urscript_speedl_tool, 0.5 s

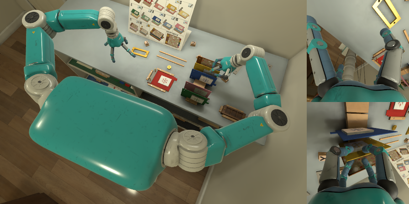R 299 743 452, -41 89 20, -23 -31 92, 32, tips 0 -23 123, 22 0 123, 0 23 123, -23 0 123. L -231 682 560, 0 100 0, 46 0 89, 124, tips 0 69 123, 96 0 109, 0 -69 123, -95 0 110. Base. Camera 845, -6 94 34, 100 6 0

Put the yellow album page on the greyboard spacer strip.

speedl(in_tool([-0.001, 0.000, 0.003, -0.01, -0.01, 0.01]), a=5) # right
rq_move(200) # right
set_thumb([0.000, 0.008, 0.000]) # right
set_index([-0.007, 0.000, 0.000]) # right
set_middle([0.000, -0.007, 0.000]) # right
set_ring([0.006, 0.000, 0.000]) # right
speedl(in_tool([0.000, 0.000, 0.000, 0.00, 0.00, 0.00]), a=5) # left
rq_move(3) # left
set_thumb([0.000, 0.000, 0.000]) # left
set_index([0.000, 0.000, 0.000]) # left
set_middle([0.000, 0.000, 0.000]) # left
set_ring([0.000, 0.000, 0.000]) # left
set_base([0.000, 0.000, 0.000])
